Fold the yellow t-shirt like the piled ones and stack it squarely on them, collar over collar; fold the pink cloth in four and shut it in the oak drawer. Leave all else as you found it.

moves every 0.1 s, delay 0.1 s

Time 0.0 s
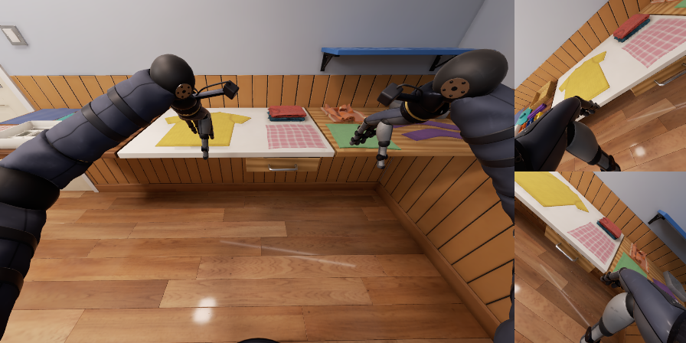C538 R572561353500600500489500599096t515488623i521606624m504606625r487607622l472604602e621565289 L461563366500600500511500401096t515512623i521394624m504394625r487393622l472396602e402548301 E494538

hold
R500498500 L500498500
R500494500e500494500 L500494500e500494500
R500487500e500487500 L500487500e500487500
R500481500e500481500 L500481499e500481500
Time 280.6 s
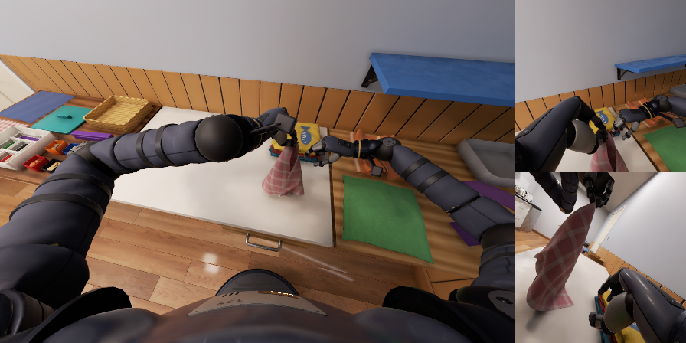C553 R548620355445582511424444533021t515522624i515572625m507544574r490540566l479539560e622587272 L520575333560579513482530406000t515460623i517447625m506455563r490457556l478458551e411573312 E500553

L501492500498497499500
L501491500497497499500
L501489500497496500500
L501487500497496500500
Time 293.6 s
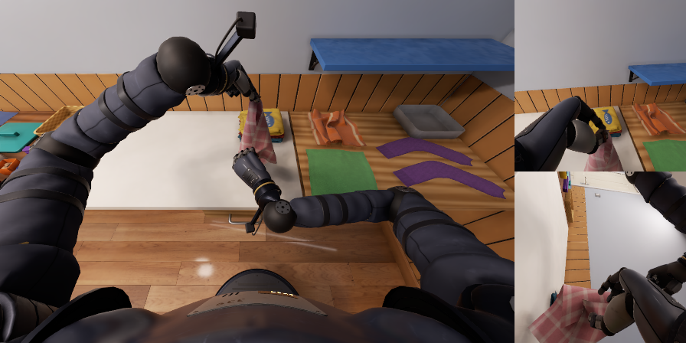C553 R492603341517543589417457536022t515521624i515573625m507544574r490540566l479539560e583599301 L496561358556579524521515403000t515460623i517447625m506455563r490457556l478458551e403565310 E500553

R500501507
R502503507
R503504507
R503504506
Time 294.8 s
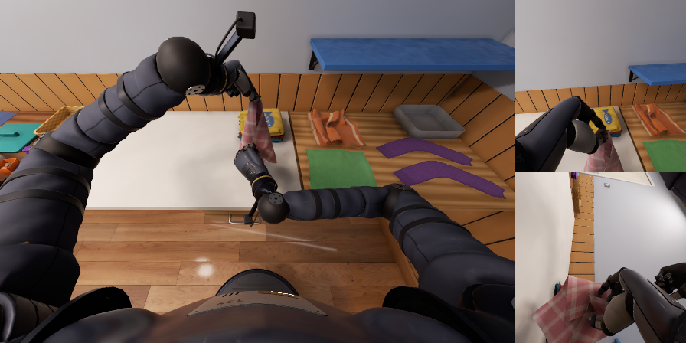C553 R494606347521543588417461539022t515521624i515573625m507544574r490540566l479539560e585598301 L496561358556579524521515403000t515460623i517447625m506455563r490457556l478458551e403565310 E500553

hold
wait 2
Rt500502500i500497500
Rt500503500
Rt500501500
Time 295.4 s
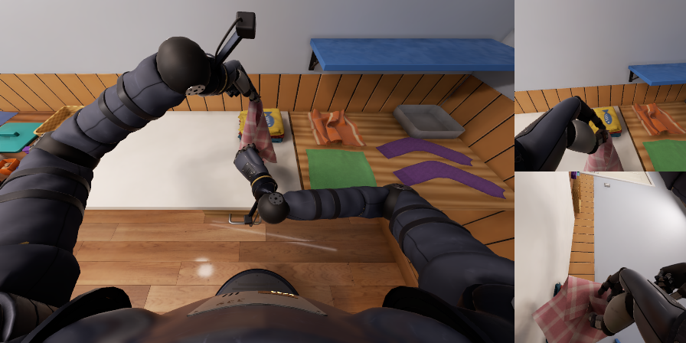C553 R494606347521543588417461539019t515523624i515570625m507544574r490540566l479539560e585598301 L496561358556579524521515403000t515460623i517447625m506455563r490457556l478458551e403565310 E500553

Rt500503500i500497499
Rt501507499i501492498m500500498r500500498l500500498
Rt500500501i499500500m499500500r500500501l500499500
Rt500502500i500497500r500500499l501500500
Rt499499501i499502501r500500501l500500501
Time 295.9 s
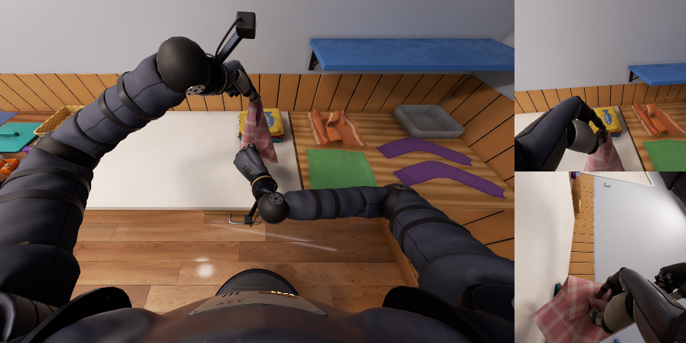C553 R494606347521543588417460539014t515526624i515567625m506543574r490540566l479539559e585598301 L496561358556579524521515403000t515460623i517447625m506455563r490457556l478458551e403565310 E500553

Rt500504499i500498500
Rt500502500i500500501
Rt500503500i500498500
Rt501507498i501492498m500500498r500500498l501500498
Rt500501500i500497499m500500501r499500500l501500500
Rt500504499i500495499m501500500r500500499l500500499
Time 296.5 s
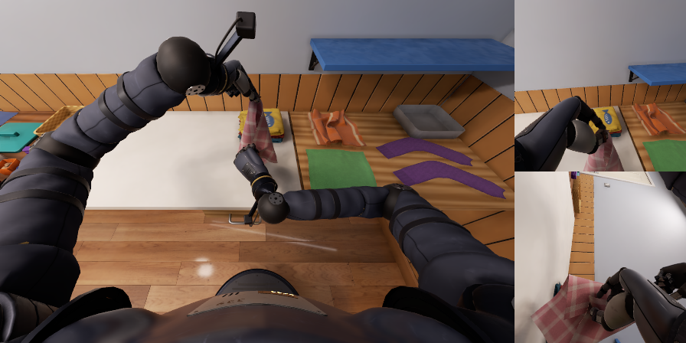C553 R494606347521543588417460539005t516532623i516562624m506543573r490540565l479539559e585598301 L496561358556579524521515403000t515460623i517447625m506455563r490457556l478458551e403565310 E500553

Rt499496501i499504501m500500502r500500501l500500501
Rt500503500i500498500m500500499r501500500l500501500
Rt500499501i500501501m500500501r500500501l500500501
Rt500502500i500498500m500501500
Rt500500501i500500501m500500501
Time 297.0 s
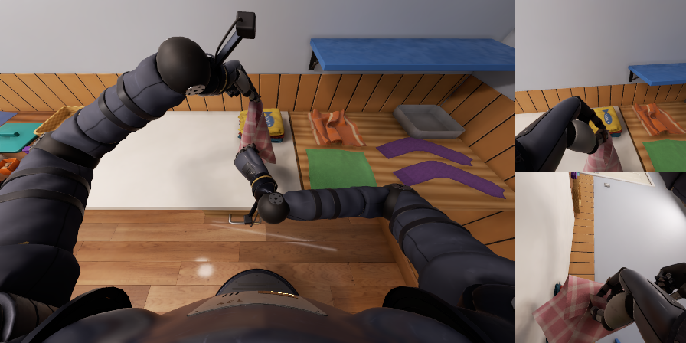C553 R494606347521543588417461539005t515532624i516562625m506544574r490540566l478539560e585598301 L496561358556579524521515403000t515460623i517447625m506455563r490457556l478458551e403565310 E500553

Rt500502500i500499500
Rt501507498i501494498m500500499r500500498l501500499
Rt500502499i500498499m499500500r500501500l501500500
Rt500506499i500494499m500500499r500500499l500500499
Rt500508498i501491498m500500497r500500497l500500497
Rt501511497i502489497l501500497
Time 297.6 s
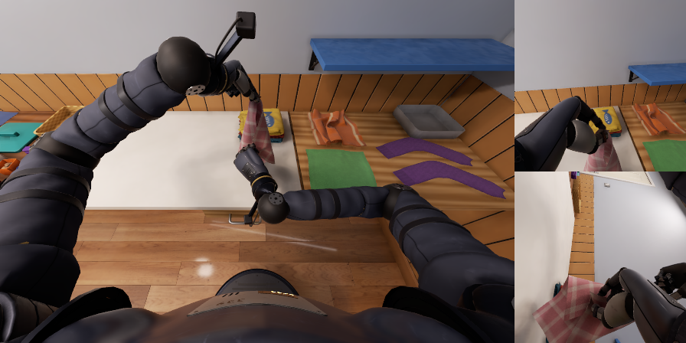C553 R494606347521543588417461539000t516538623i516557624m506543574r490540565l479539559e585598301 L496561358556579524521515403000t515460623i517447625m506455563r490457556l478458551e403565310 E500553

Rt501509497i502491497m500500497r500500497
Rm500500497r500500497l501501498
Rt501509497m500500497l500500498
Ri501492497m500500497r500500497l500500498
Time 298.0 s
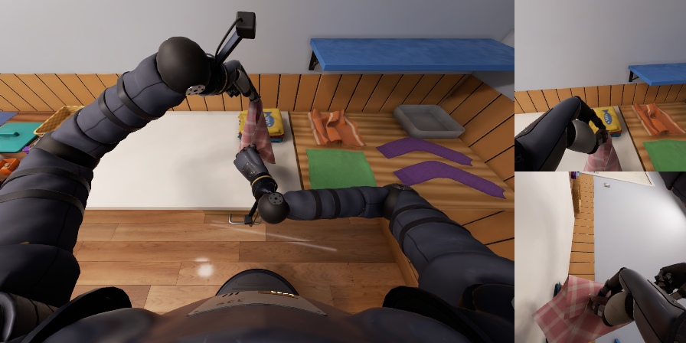C553 R494606347521543588417460539000t516540623i517553624m506544569r490540561l479540555e585598301 L496561358556579524521515403000t515460623i517447625m506455563r490457556l478458551e403565310 E500553

Rt501509497m500500497r500501497l500500498
Ri501491497m500500497l500501498
Rt501509497m500500497r500501498l500501498
Rm500500497
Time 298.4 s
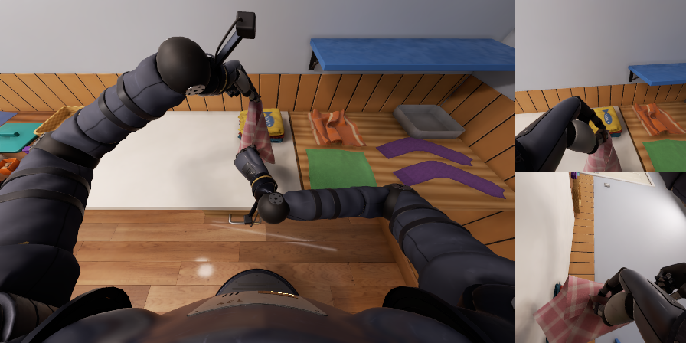C553 R494606347521543588417461539000t515540623i517553624m506544566r490541558l479540553e585598301 L496561358556579524521515403000t515460623i517447625m506455563r490457556l478458551e403565310 E500553

Rt501510496i501491496m500501498r499501499l500501499
Rr499501499l500501499
Rm500501499
Rt501510497r500501499l500501499
Rr500502499
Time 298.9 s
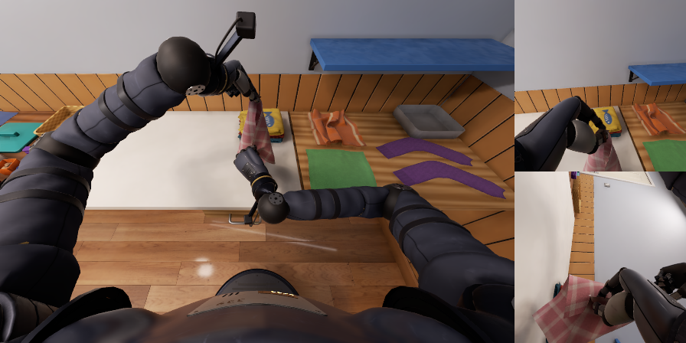C553 R494606347521543588417461539000t515541623i517553624m506545563r490542556l478542551e585598301 L496561358556579524521515403000t515460623i517447625m506455563r490457556l478458551e403565310 E500553

R501500500500499500500 L499500500
R503499500500497500500 L498500500502503501500
R505497499500495500500 L497500499503505502500
R507497498500493501500 L496500499504506503500
R508496498501492501500 L495499499504507503500
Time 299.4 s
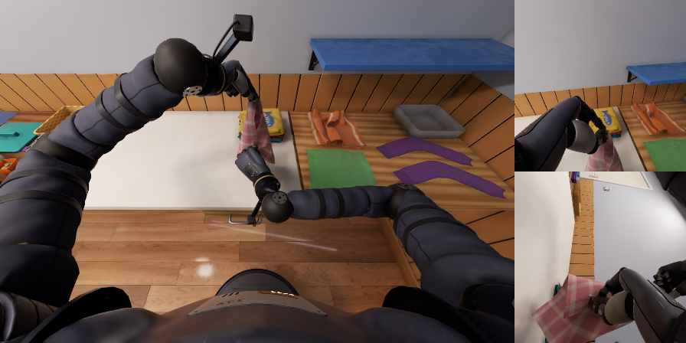C553 R495605347516543589415460535000t515541623i517553624m506545563r490543556l478542551e590595300 L495561358556579524516518403000t515460623i517447625m506455563r490457556l478458551e401565309 E500553

R508496498501491501500 L495500498505508503500
R509496497500490501500 L495501498505509503500
R509495497500489501500 L494501498505509504500
R510494497500489501500 L493501497506510504500
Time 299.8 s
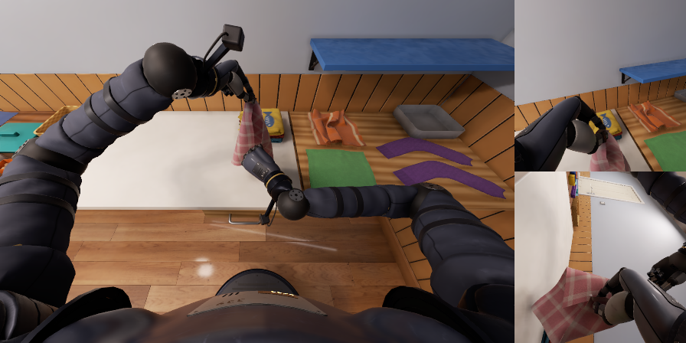C553 R499603346503543590412459523000t515541623i517553624m506545563r490543556l478542551e601589297 L493561357555581523503526403000t515460623i517447625m506455563r490457556l478458551e396566306 E500553

R511494497500489501500 L494501496506511504500
R511494497501488501500 L493501496506511505500
R511493497501487501500 L493501496507511505500
R511493497500486501500e524476486 L493502495507512504500
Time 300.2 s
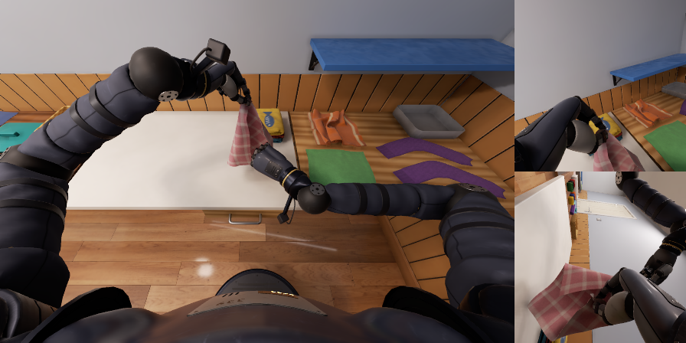C553 R502601344487542590410458507000t515541623i517553624m506545563r490543556l478542551e612582291 L490562356552582522485534407000t515460623i517447625m506455563r490457556l478458551e390566301 E500553

R511492497500486501500e522475487 L493502494507512505500
R511492496500486501500 L492502494507512505500
R511491496500486501500 L493503494507513505500
R511491496501486501500 L493503494508513505500
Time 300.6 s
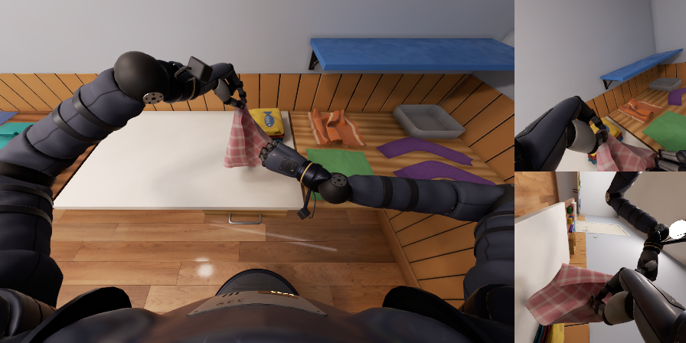C553 R506597343469541586411456488000t515541623i517553624m506545563r490543556l478542551e621573284 L487562353550584522467542416000t515460623i517447625m506455563r490457556l478458551e384566296 E500553

R510491496501485501500 L492503494508513505500
R510491496500487501500t502510496 L492503493507513505500
R509491495498491499500 L493503492507513505500
R508490494497495497500 L493504492508513506500
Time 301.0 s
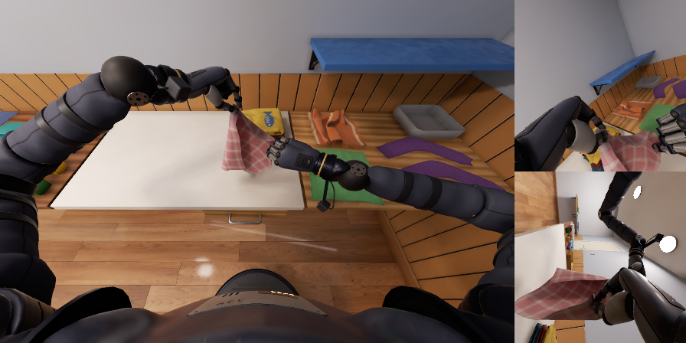C553 R510593341452540578415456471000t515541623i517553624m506545563r490543556l478542551e625573276 L484564351548585522448547429000t515460623i517447625m506455563r490457556l478458551e380565291 E500553

R507488494497497496500 L492504491508513506500e490495489
R507488494497498496500 L493505489507513505500e492495490
R507488494497498497500 L493505488507513505500
R507488494496497497500 L494506488507513505500
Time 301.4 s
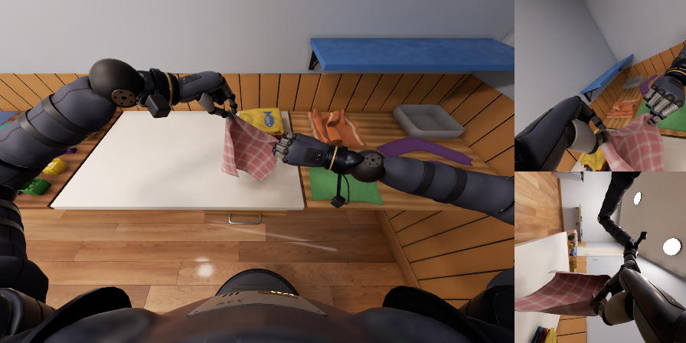C553 R513588338451546574414459469000t515541623i517553624m506545563r490543556l478542551e628562276 L481566346545586523432550446000t515460623i517447625m506455563r490457556l478458551e376564286 E500553

R506488494496497497500 L494506487507513505500
R506488494497498496500 L494506487507512505500
R505488494497498496500e503481495 L494506487507511505500e497501494
R505488494498498497500e503485494 L495506486506511505500e497501494
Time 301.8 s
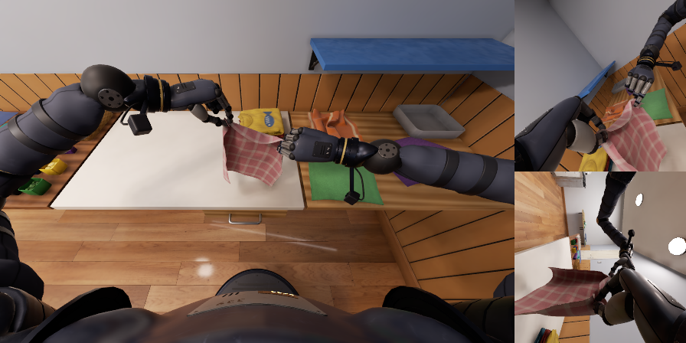C553 R516583335451552570413462468000t515541623i517553624m506545563r490543556l478542551e630552274 L478568341542587524420549465000t515460623i517447625m506455563r490457556l478458551e373565283 E500553

R505489494497498497500 L495506487506511505500
R505488494497498497500 L495506487506510504500
R504490494498498497500 L495506487505509504500
R504490495498498498500 L496505488505509504500
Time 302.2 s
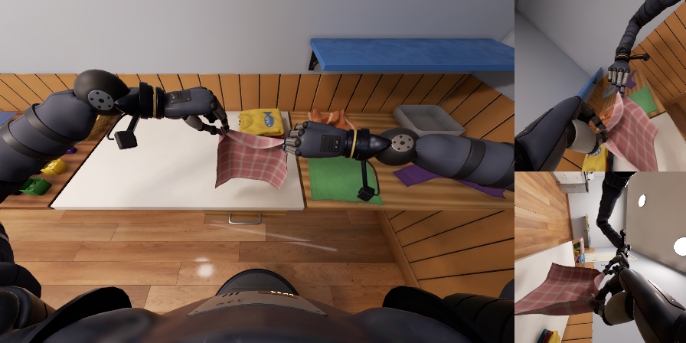C553 R518579333452557566413464467000t515541623i517553624m506545563r490543556l478542551e631546272 L476571335540588526413546482000t515460623i517447625m506455563r490457556l478458551e372565279 E500553

R503491495498498498500 L497505489504509503500
R503491496498499498500 L497505490504508503500
R502492496498499498500 L497504491504506503500
R502494496 L497503493503505502500
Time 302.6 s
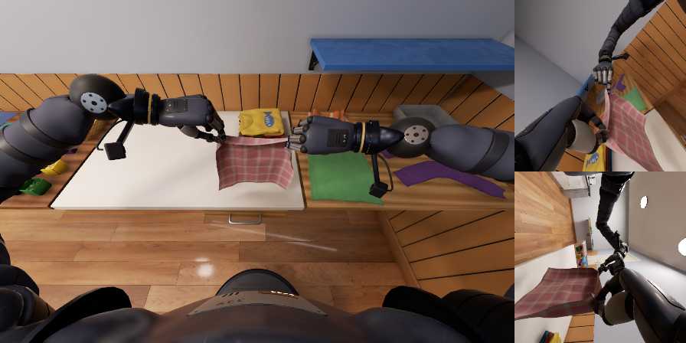C553 R519575330452560564412466466000t515541623i517553624m506545563r490543556l478542551e631543270 L474573331539588527409542496000t515460623i517447625m506455563r490457556l478458551e371566277 E500553

R501497498500499499500 L498502496501503501500
hold
hold
R500500500
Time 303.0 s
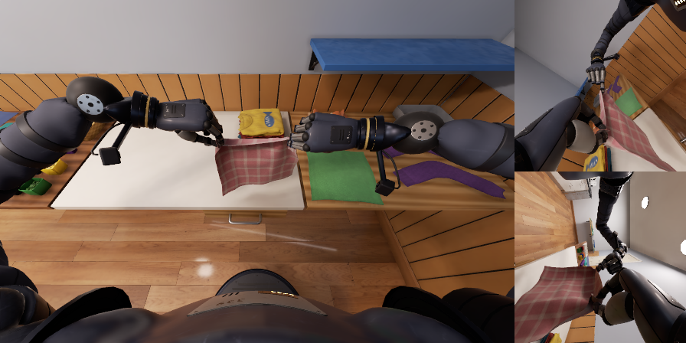C553 R520574330452561563412467465000t515541623i517553624m506545563r490543556l478542551e631543269 L474574330539588528409541500000t515460623i517447625m506455563r490457556l478458551e371566277 E500553

hold
hold
hold
hold
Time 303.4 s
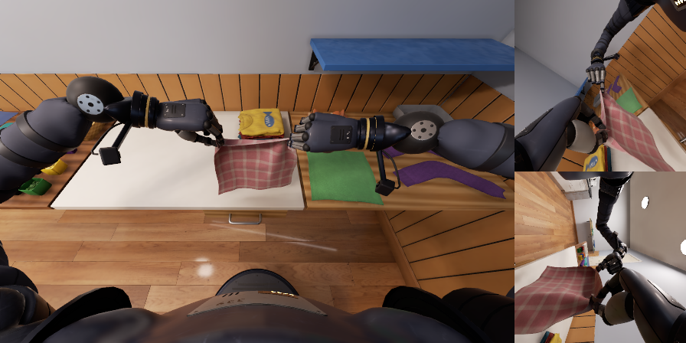C553 R520574330452561563412467465000t515541623i517553624m506545563r490543556l478542551e631543269 L474574330539588527409541499000t515460623i517447625m506455563r490457556l478458551e371566277 E500553

hold
hold
hold
hold
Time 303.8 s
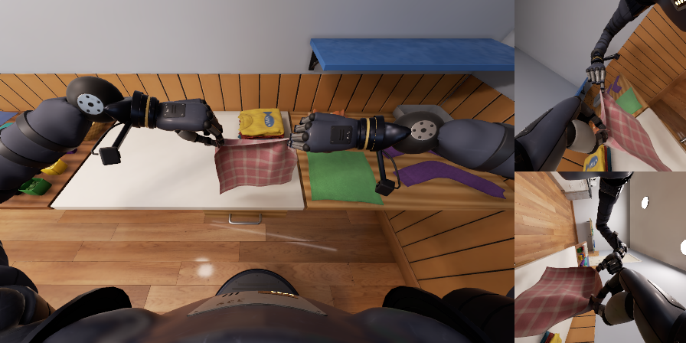C553 R520574330452561563412467465000t515541623i517553624m506545563r490543556l478542551e631543269 L474574330539588527409541499000t515460623i517447625m506455563r490457556l478458551e371566277 E500553

hold
hold
hold
hold
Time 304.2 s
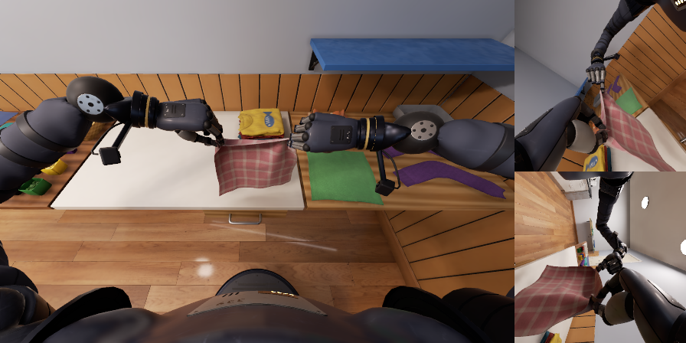C553 R520574330452561563412467465000t515541623i517553624m506545563r490543556l478542551e631543269 L474574330539588527409541499000t515460623i517447625m506455563r490457556l478458551e371566277 E500553

hold
hold
hold
hold
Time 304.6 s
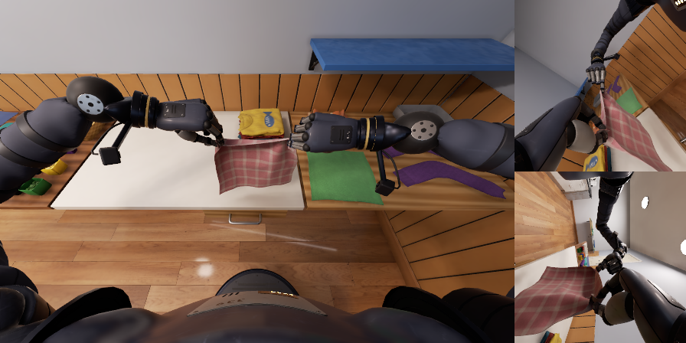C553 R520574330452561563412467465000t515541623i517553624m506545563r490543556l478542551e631543269 L474574330539588527409541499000t515460623i517447625m506455563r490457556l478458551e371566277 E500553

hold
hold
hold
hold
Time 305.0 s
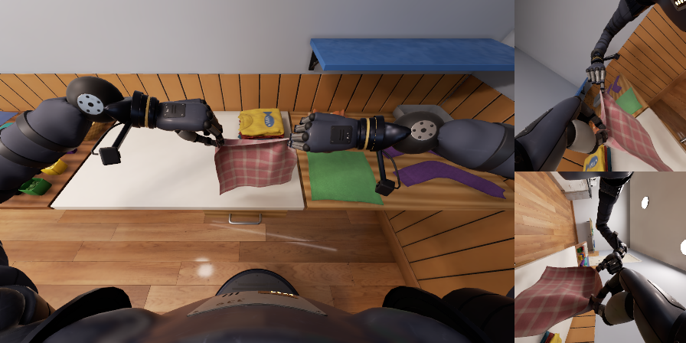C553 R520574330452561563412467465000t515541623i517553624m506545563r490543556l478542551e631543269 L474574330539588527409541499000t515460623i517447625m506455563r490457556l478458551e371566277 E500553

hold
hold
hold
hold
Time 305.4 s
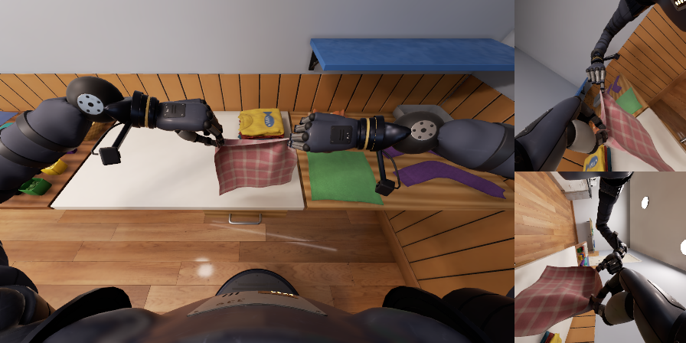C553 R520574330452561563412467465000t515541623i517553624m506545563r490543556l478542551e631543269 L474574330539588527409541499000t515460623i517447625m506455563r490457556l478458551e371566277 E500553

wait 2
R500503500499500500500 L500503500
R500507500 L500507500
R500510500499500500500 L500510500
R500511500499500500500 L500511500
